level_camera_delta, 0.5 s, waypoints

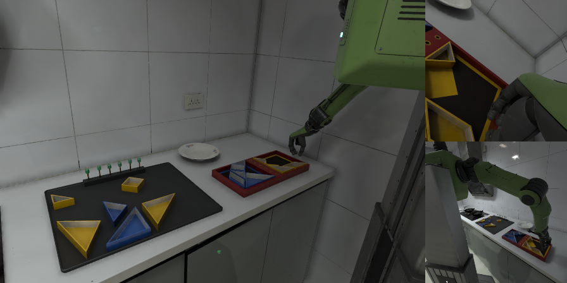R 424 473 1130, 13 99 -1, -56 8 82, 13, tips 15 33 125, 24 61 125, 6 61 125, -10 40 66. Base. Camera 550, 2 36 93, 100 -6 0

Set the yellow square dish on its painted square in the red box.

R499500499500500500499t500500500i500500500m500499500r500500500 B500500509
